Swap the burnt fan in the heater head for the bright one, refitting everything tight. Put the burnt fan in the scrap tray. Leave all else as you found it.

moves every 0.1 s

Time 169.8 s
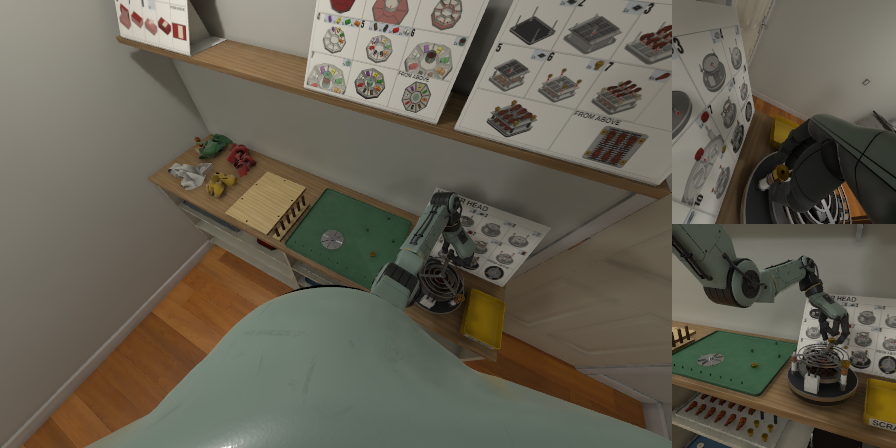C556 R615703347501600501564500423030t519532649i531581650m508581650r487548580e540646296

R500498499499530501500
R500498500499526501500
R499499500499517501500
hold
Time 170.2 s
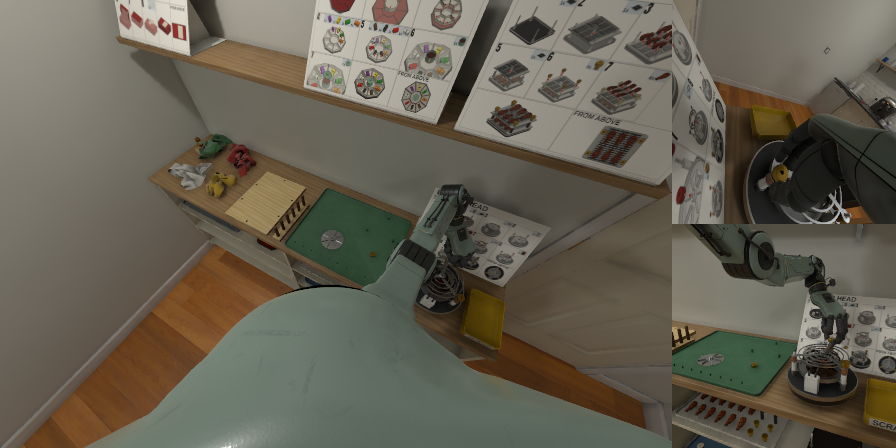C556 R615703347500600500536500407030t519532649i531581650m508581650r487548580e548633306

hold
hold
Rt500501500i500498500
Rt500504500i500494500m500496500
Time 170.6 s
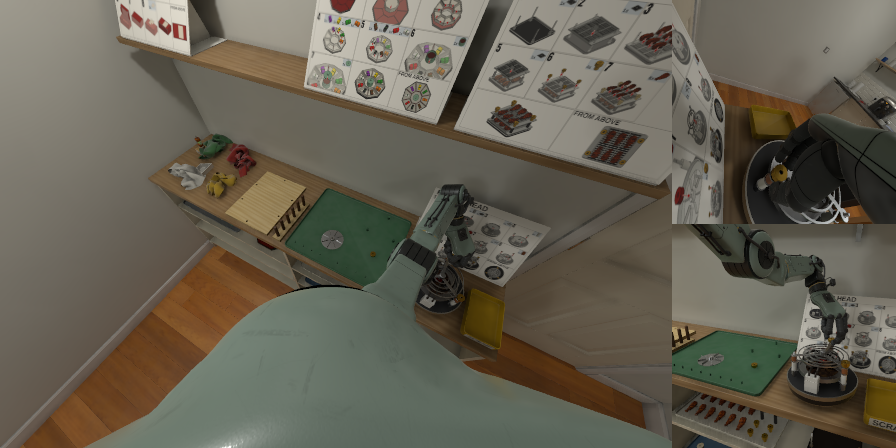C556 R615703347500600500536500407029t519532649i531580650m508581650r487548580e549632306

Rt500505500i500494500m500495500
Rt500505500i500493500m500495500
R500500500500499500500t500504500i500493500m500495500
Rt500499500i499499499m500495500
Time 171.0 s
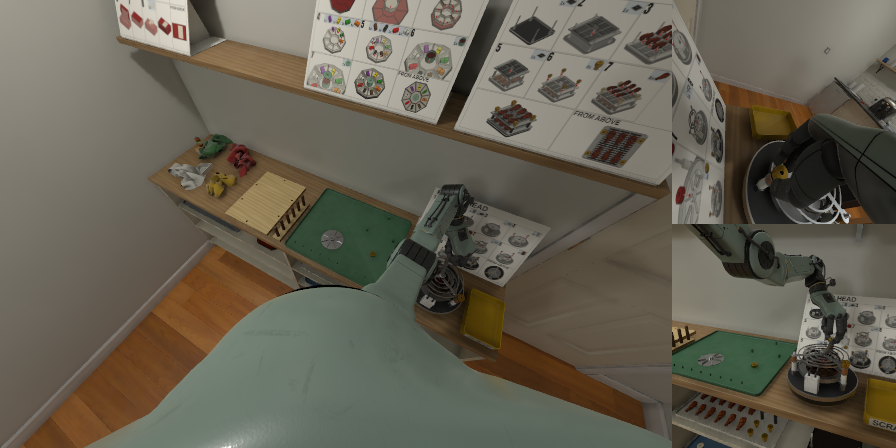C556 R615703347500600500537500407019t519536649i532573651m508574650r487548580e549632306

Rt500499500i499500499m500495500
R500500500500498500500t500504499i499494499m500499500
R500500500500490500500t501510498i499491499m499498498r500501498
R499500501500481500500t501512497i499491498m499497498r500500496
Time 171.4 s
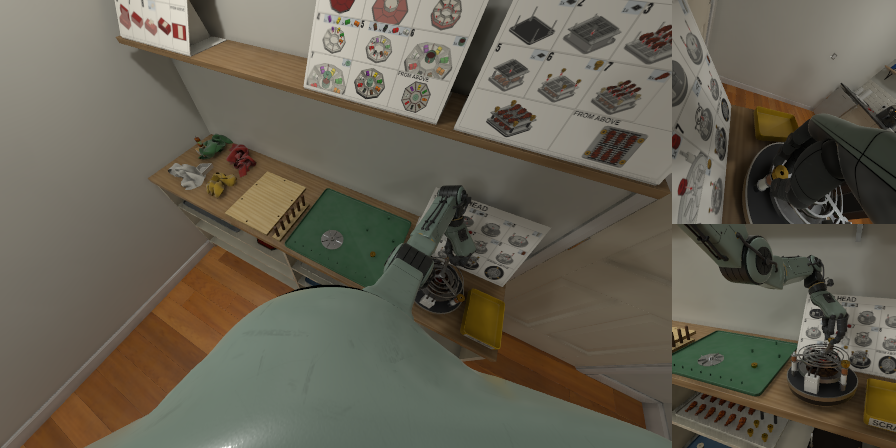C556 R615703347500600500547500412016t519537649i531572651m508573650r487549579e547635304

R499500500500473499500t501512497m500496498
R499500500500468499500t501512497i498491497m500495498r500500496
R499500500500466500500t501514496m500494497r500500497
R500500500500464500500r500500497
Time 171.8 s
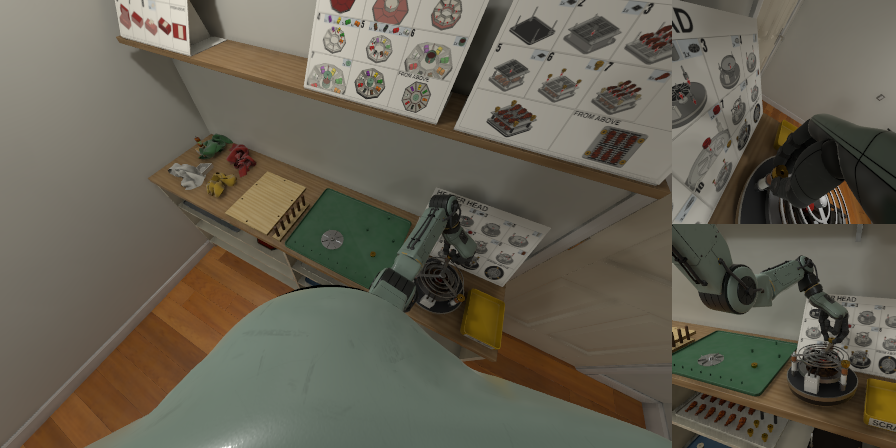C556 R615703347500600499582500443015t520538649i531572651m508572649r487548574e538648293

R500500500501462500500i498490497m500494498r500501497
R500499500501461499500r500501497
R500500500501463499500
R500500500501465500500m500495498r500501497
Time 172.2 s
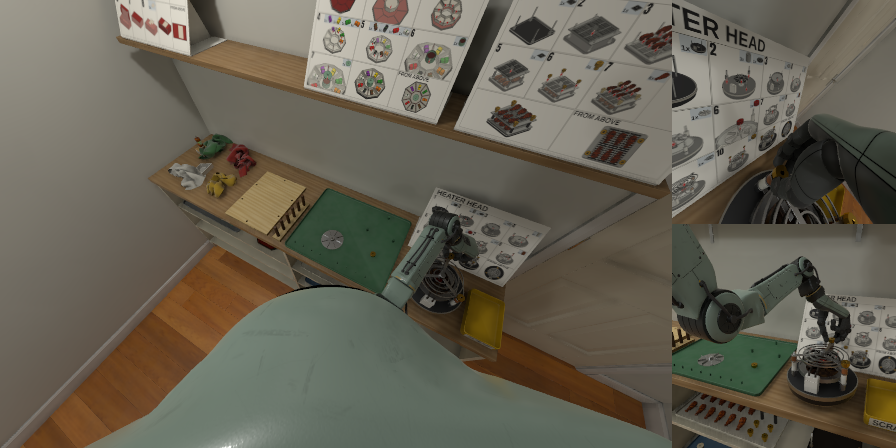C556 R616703347500600500600500497015t519538649i531571651m508572650r487549571e531658280

R500500500500466500500
R500500500500467500500
R500500500501468500500r500502499
R500500500501469500500
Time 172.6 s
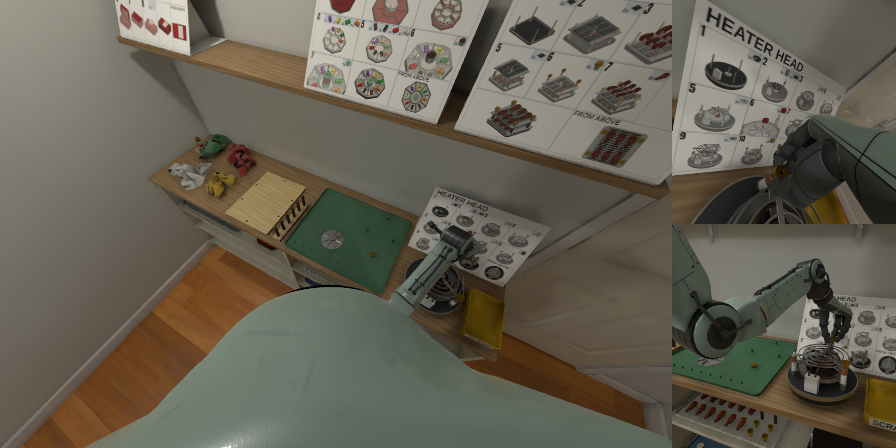C556 R615703347500600500589500546015t519538649i531571651m508572649r487551568e530662271

R500500500501470500500
R500500500501469500500
R500500500500469500500
R500500500500469500500
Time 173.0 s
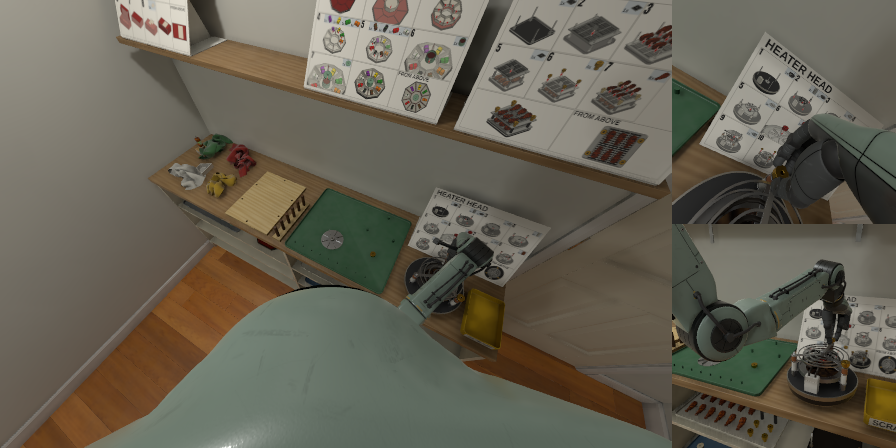C556 R615703347501600500559500581015t519538649i531571651m508572649r487552568e533661268

R500500500500468501500
R500500500500467501500
R500500500500465501500
R500500500500464501500
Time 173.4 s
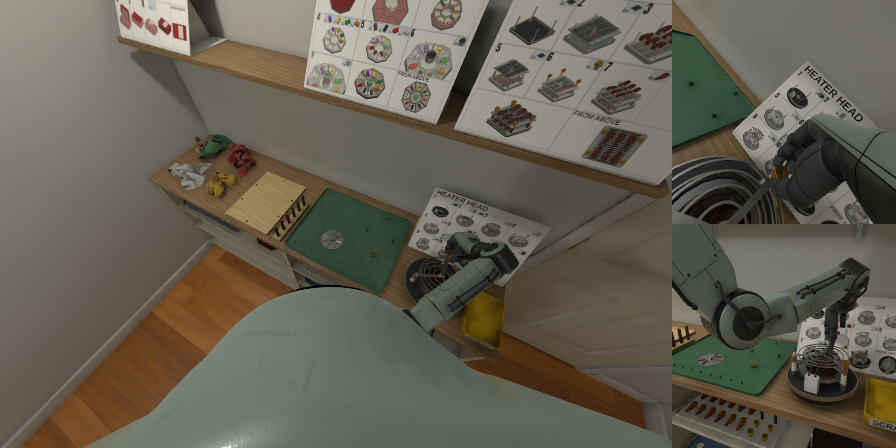C556 R615703347501600500511500599015t519538649i531571651m508572649r487552568e543657270

R500500500500463501500
R500500500500463501500
R500500500499464501500
R500500500499466500500
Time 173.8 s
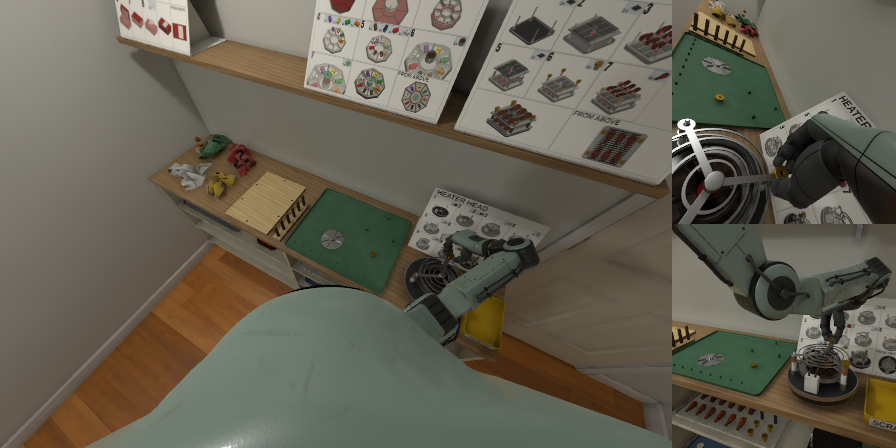C556 R615703347500600501457500590015t519537649i531571651m508572649r487552568e557646276

R500499500499469500500
R499499500499473501500
R499499501499481501500
R500498501499491500500
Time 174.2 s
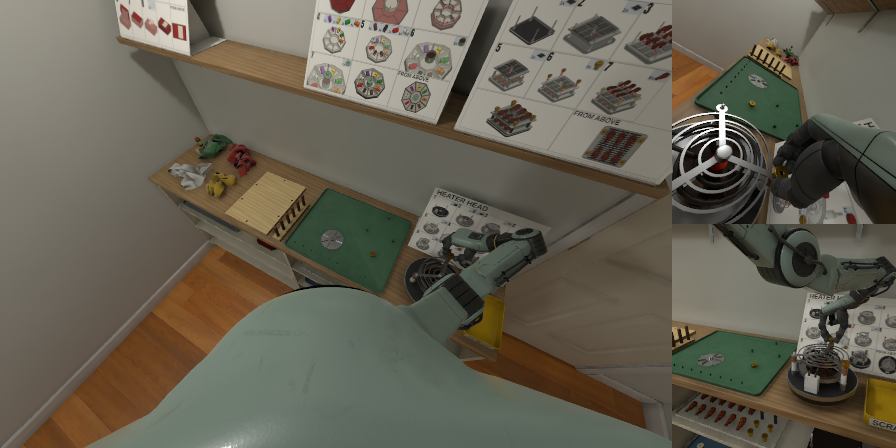C556 R615703347500600501429499571015t519537649i531571651m508572649r487552568e568633284

R499497500
R499497500
Rt500512497m500497499r500500499
Rt500509497i498492497m500498499
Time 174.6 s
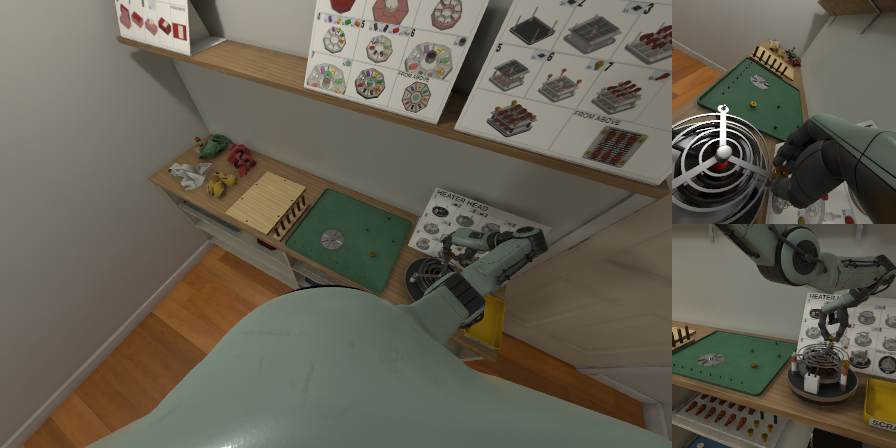C556 R615702347500600500429500570015t519537649i531571651m508573650r487552567e568633284

hold
hold
R500499500t502510498
R500499500
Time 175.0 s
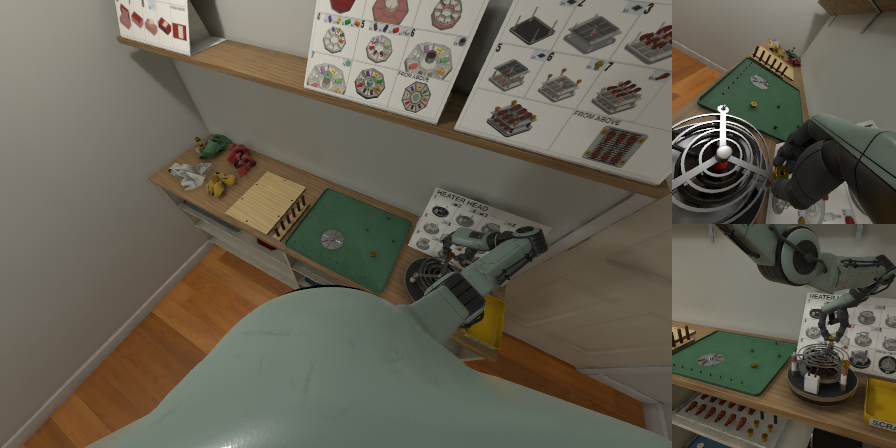C556 R615702347500600500429500570016t518537648i531570650m508573649r487552567e568633284

hold
hold
R499490500
R496482500500501500500
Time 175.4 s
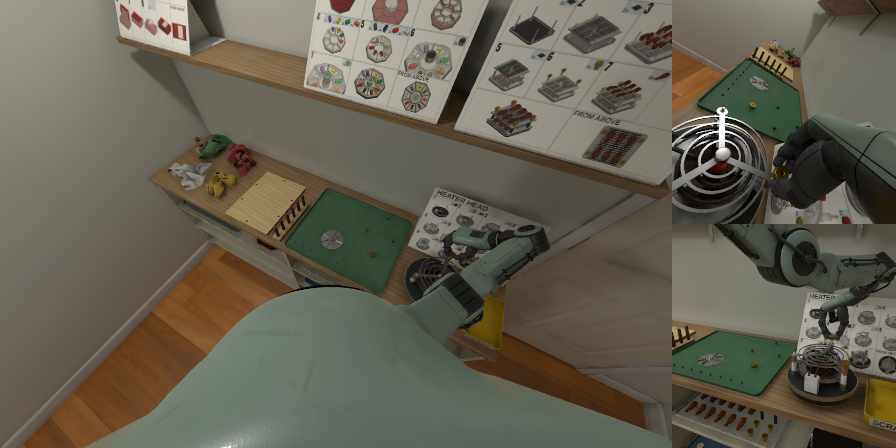C556 R615699347500600500429500570016t518537649i531571650m508573649r487552567e568633284

R488484500500505500500
R480491500500508501500t502512497
R476494499500509501500t502513497i498491497m500497499
R475494500500510500500t502515496m500496499
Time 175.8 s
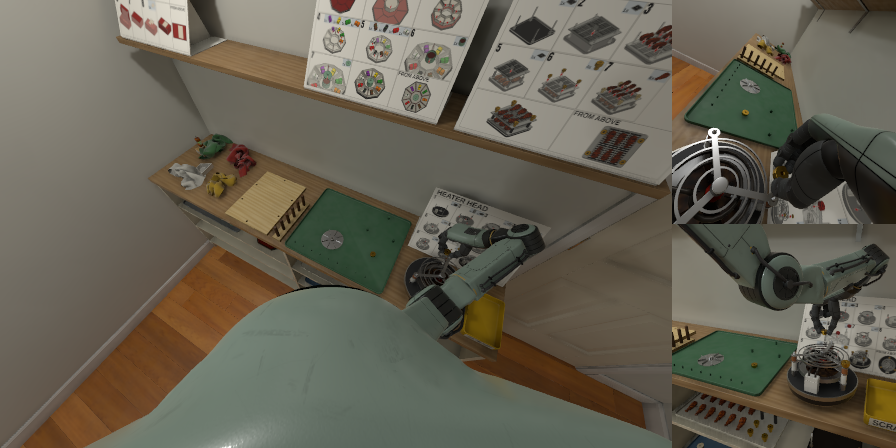C556 R607694347500600500438500578015t518537649i531571650m508573649r487552567e560643280

R470497500500512500500t502514496i498490497
R464499500500514501500
R462501499500516501500
R458501499500517500500
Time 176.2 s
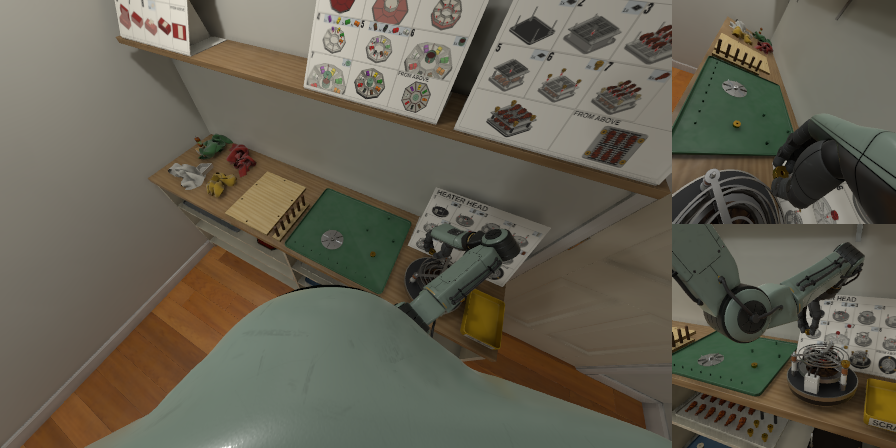C556 R591694346500600500457500590015t518538648i531571651m508573650r487552567e544655273

R453502500500519500500
R450506500500520501500
R449514500500521501500
R448523500500521500500
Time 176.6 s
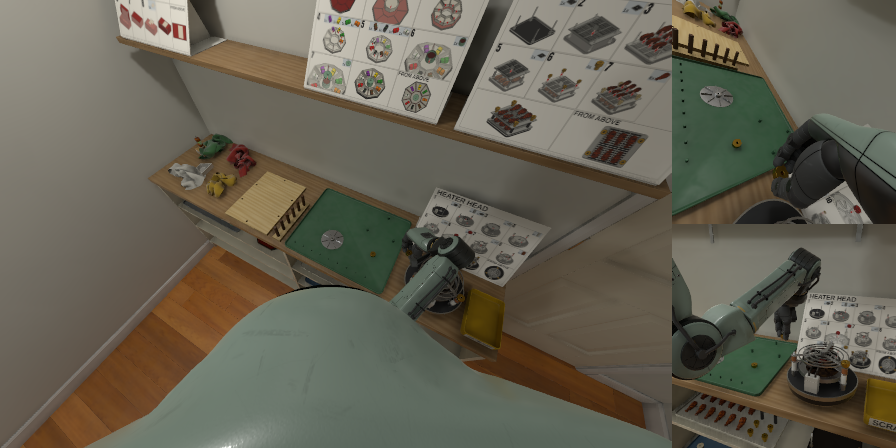C556 R570698346500600500487500599015t518538648i531571651m508573650r487552567e522666262

R451533499500520500500
R455540499501518500500
R458544499501517500500
R461545500500517500500
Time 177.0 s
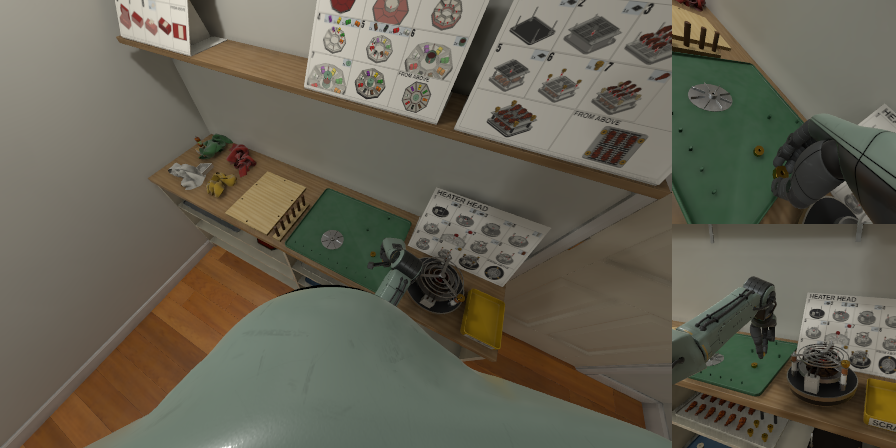C556 R550715346500600500515500599015t518538648i531571651m508573650r487552567e504670247

R467544500500514500500
R475540500501510500500
R486531500501505500500
R495522500
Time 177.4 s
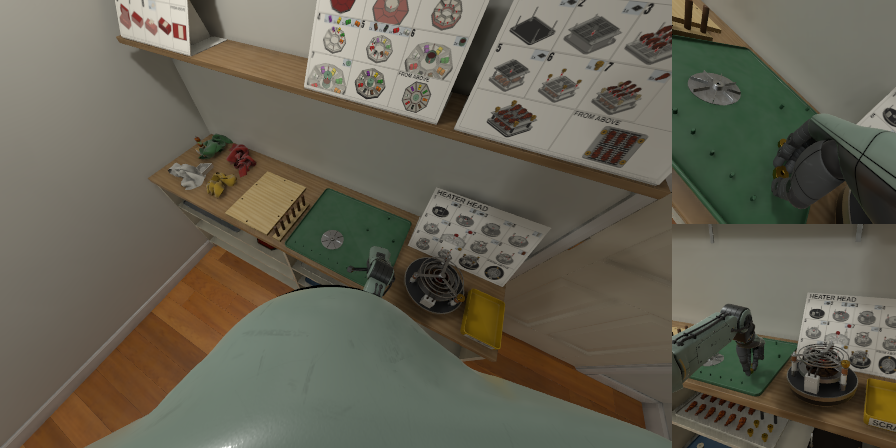C556 R541731346500600500528500596015t518538648i531571651m508573650r487552567e499669239

R500515500
R500511500t503512497i498490496
R500505500t503509498i499492497m500497499
hold
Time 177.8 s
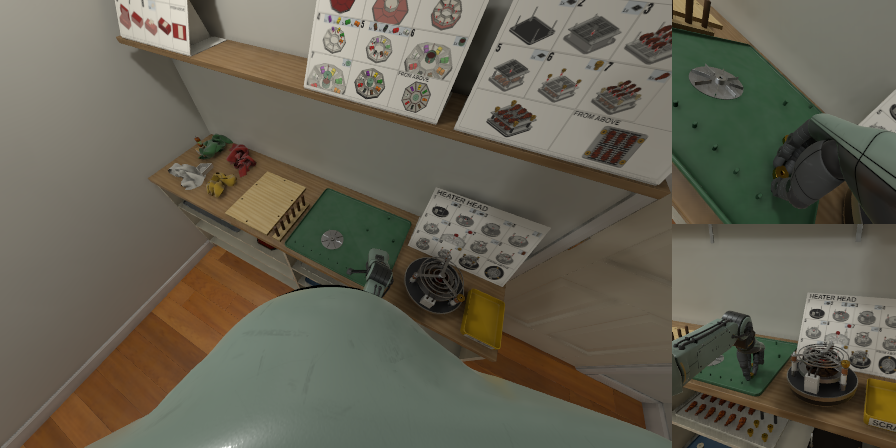C556 R541734346500600500528500596015t519537649i531571650m508573650r487552567e499670239

hold
R500501500
Rt501506498i499495498m500498499
Rt500501500i500499500m500499500
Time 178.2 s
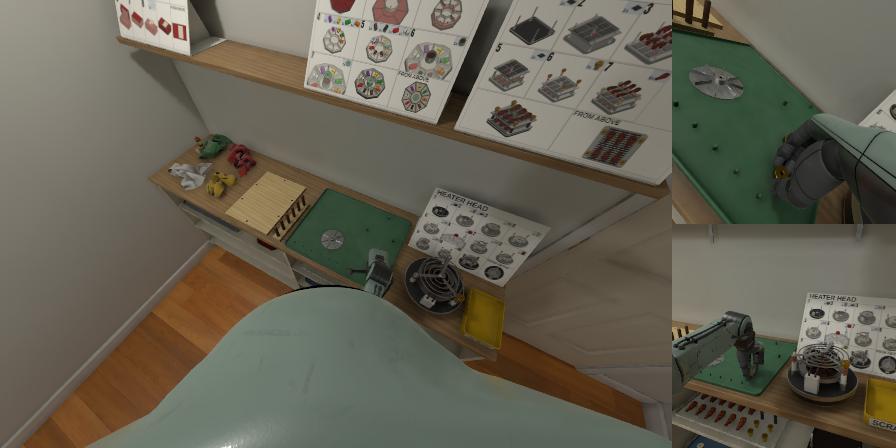C556 R541735346500600500528500596016t519537649i532571650m508573650r487552567e499670239

Rt500499500i500501500m500501500
hold
Ri500501500m500502500
Rt500499500i500501500
R500497500t500496500i500504500m500504500
R500489500t500492500i500511499m500507500r500498505
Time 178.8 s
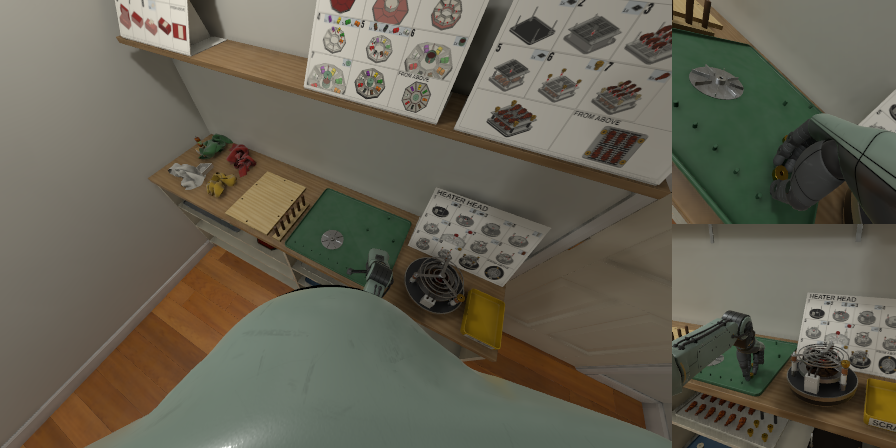C556 R541734346500600500528500596024t519533649i532574650m508577650r487552567e499670239

R502480499500502500500t501494500i499510500r500497507
R506469497500506500500t501498500i499506500r500497509
R513461493500512500500t500501500i499501500r500499507
R523458487500521500500t500502500r500500505
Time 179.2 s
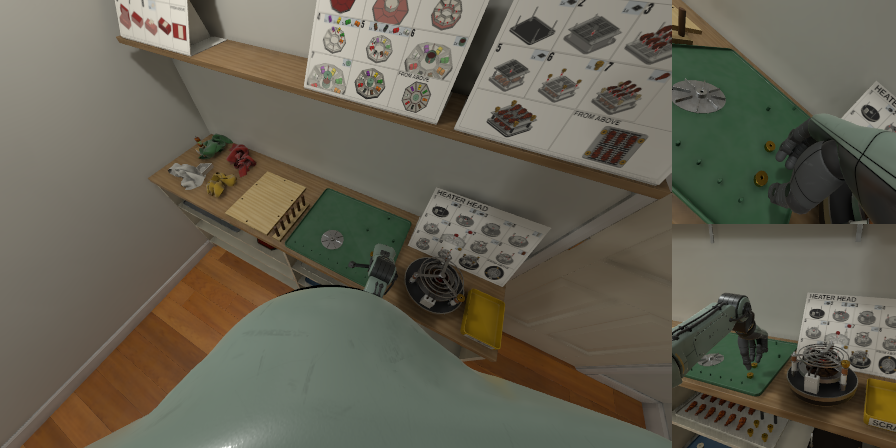C556 R545719344500600501540499591034t520529649i531582650m508582650r487549577e499669238

R531459482499528500500i500499500r500500503
R535459481499530500500
R536460481499532500500
R538464480499534500500
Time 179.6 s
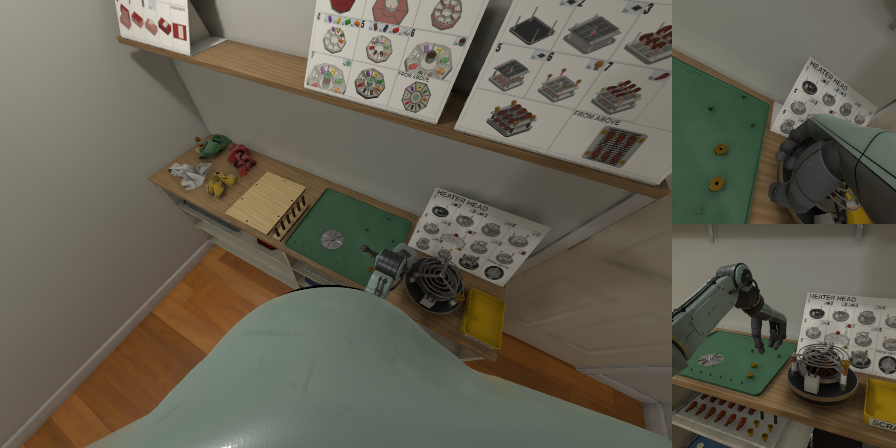C556 R560702335499600501577500563032t520531649i531582650m508582650r487548579e499670240

R540471479499535499500
R541484478499536499500
R541494477499537500500
R541499477499537500500
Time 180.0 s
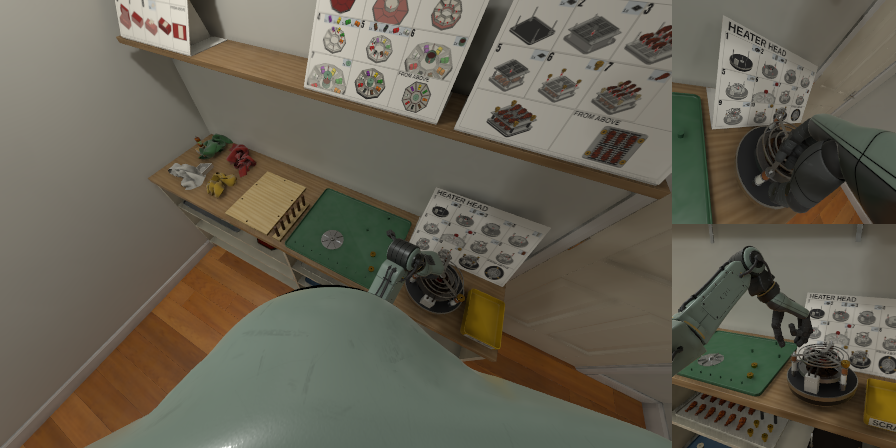C556 R578695325499600501599501514032t520531649i531582650m508582650r487548579e504669248

R541501478498537499500
R541502478498537499500
R541503477499537499500
R542503477499536499500
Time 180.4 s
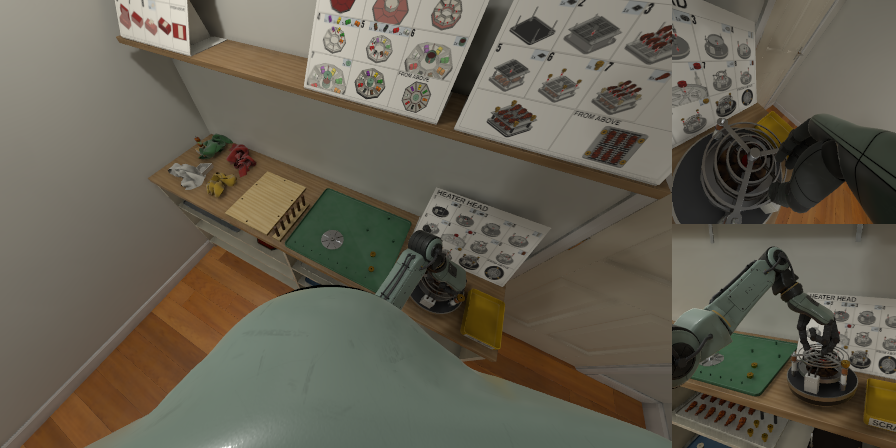C556 R595697315500600501591501459032t520531649i531582650m508582650r487548579e513668258

R541502478499536500500
R537501480499533500500
R531501483499528499500
R522501487499520499500
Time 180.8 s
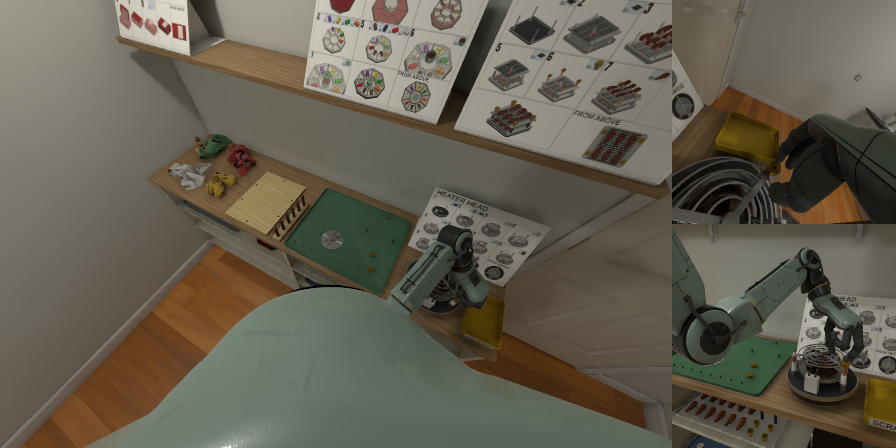C556 R610697307500600501564501423032t520531649i531582650m508582650r487548579e527663269

R514501492499512500500
R506500496499506500500
hold
hold
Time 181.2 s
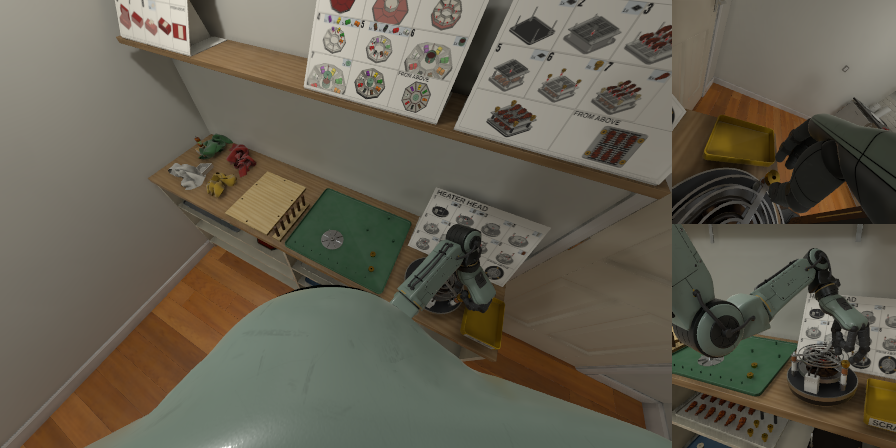C556 R613697306500600500558500418032t520531649i531582650m508582650r487548579e531661271

hold
hold
R500507500
R500514500
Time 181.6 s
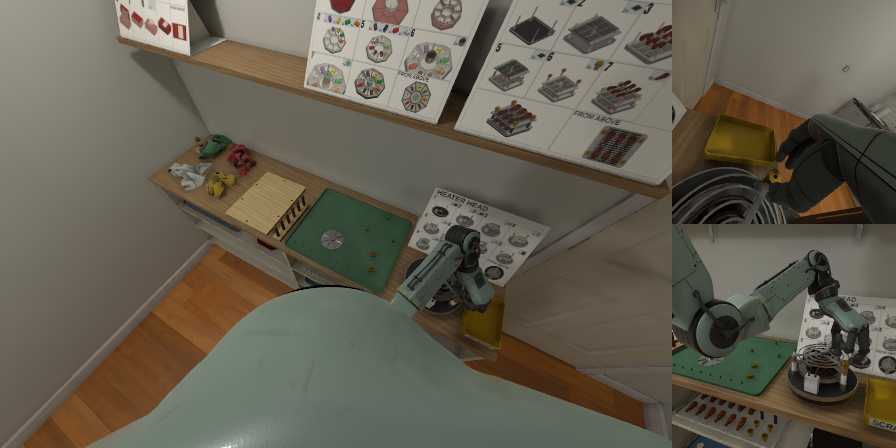C556 R613699306500600500558500418032t520531649i531582650m508582650r487548579e531661271

R500515500
R500512500
R500506500
R500502500
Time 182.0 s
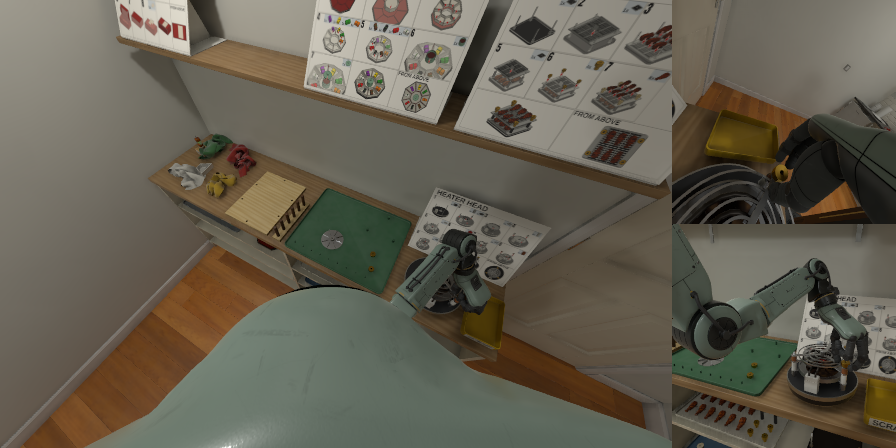C556 R613704306500600500558500418032t520531649i531582650m508582650r487548579e530662270

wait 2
Rt500502500i500498500m500498500
Rt500505500i500494500m500495500
R500499500500499500500t500505500
Rt500505500i500494500m500495500
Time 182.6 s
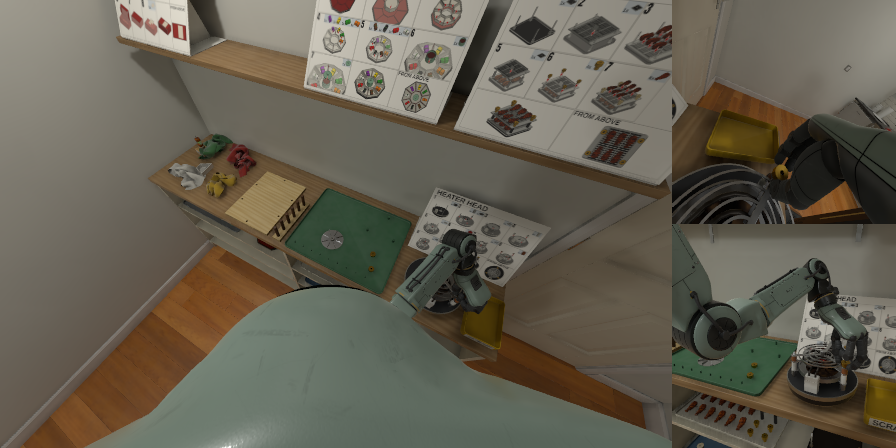C556 R613704306500600500558500419023t520535649i531576650m508577650r487548579e530662270

R500500500t500505500i500494500m500495500
Rt500505500i500494500m500495500
R500500500500499500500t500499500i500499500m501495500
R500500500500497500500t500504499i499497499m500498499
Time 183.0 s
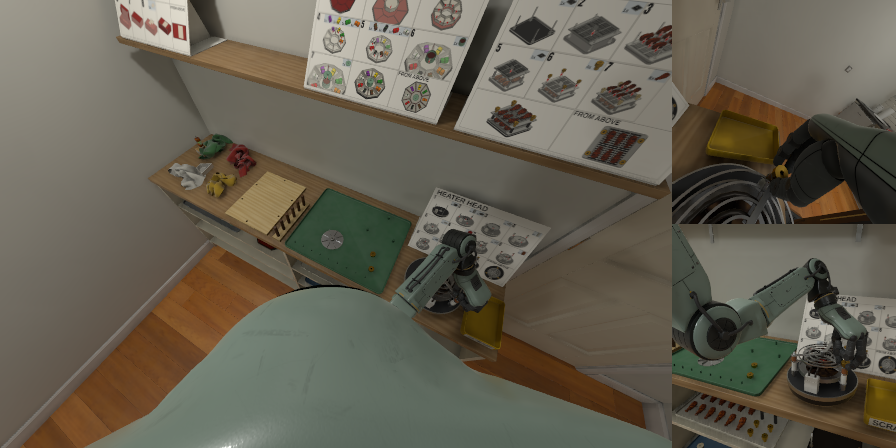C556 R613704306500600500559500420018t520536649i531573651m508573651r487548579e530662270

R500500500500490500500t501510497i499495498m500497498r500500498
R500500500500481500500t501512497m500497498r500500496
R500500500500471500500
R500500500500464500500t500511497i499495498m500496498r500500496
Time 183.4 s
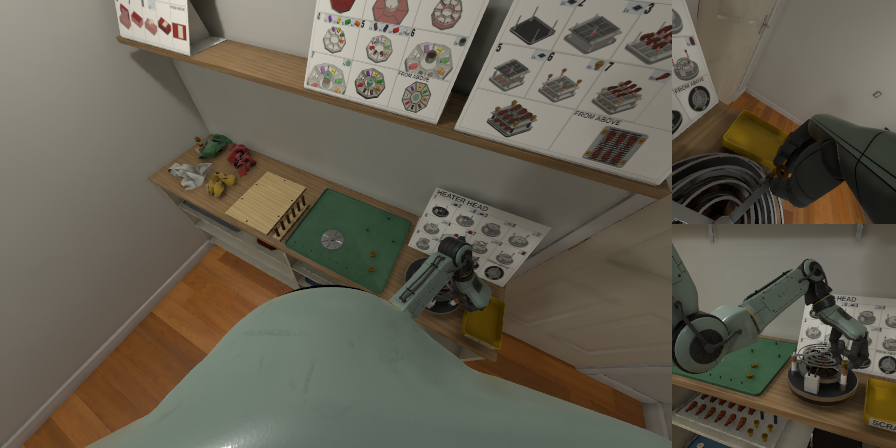C556 R613704306499600499583500444016t520538649i531572650m508573650r487548576e525664265

R500500500501461499500t500512497m500495498r500500497
R500500500501462499500t500513496i499494498r500500497
R500500500501464500500t501514496i498493498m500494498r500501497
R500500500501465500500r500501497
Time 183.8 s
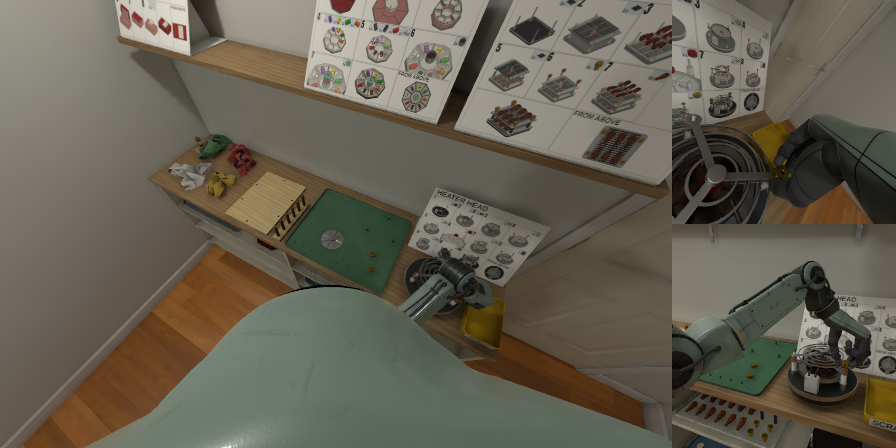C556 R613704306499600500600501498016t520538649i531572650m508573650r487549571e516668254

R500500500501467499500r500501497
R500500500500469499500i499493498r500501497
R500500500500469500500
R500500500501469500500
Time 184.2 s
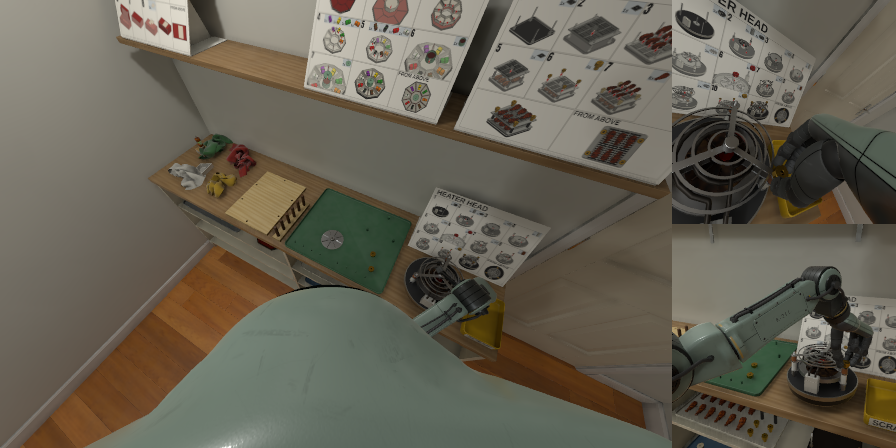C556 R613704306500600500589500545016t520538649i531572650m508573650r487550568e514669250

R500500500501469500500m500494497r500502499
R500500500500469500500
R500500501500468500500
R500500501500467501500
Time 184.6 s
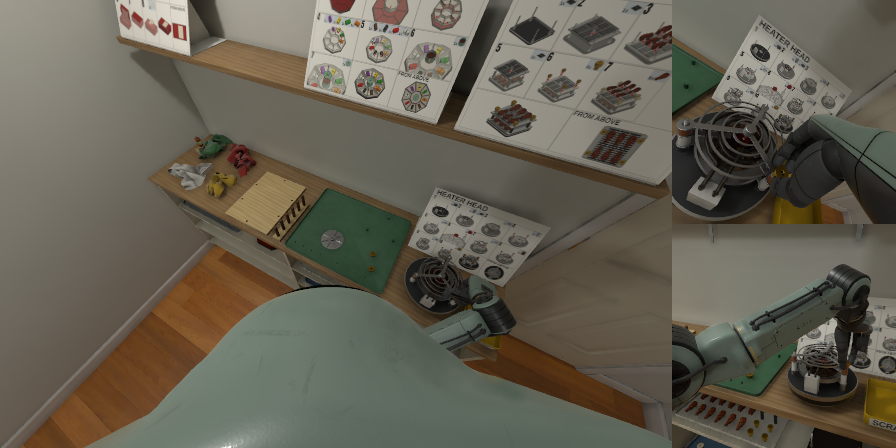C556 R613704306500600500558500581016t520538649i531571650m508573649r487552567e520668250

R500500500500465501500
R500500500500463500500
R500500501500462500500
R500500501500462501500
